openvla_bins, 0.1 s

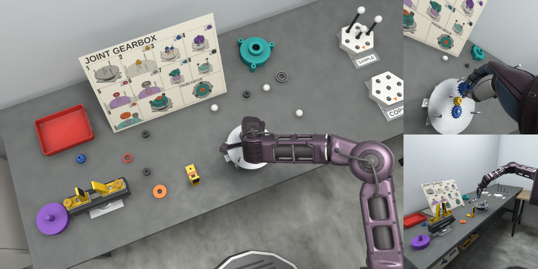R 132 0 1117, 1 33 95, 11 -94 32, 8, tips 12 30 104, 20 52 105, 5 49 105, -9 35 47, -18 35 42. Base. Camera 1207, 0 -32 -95

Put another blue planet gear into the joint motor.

128 128 130 128 128 129 0 128 128 128 128 128 128 128 128 128 128 128 128 128 128 128 128 128 128
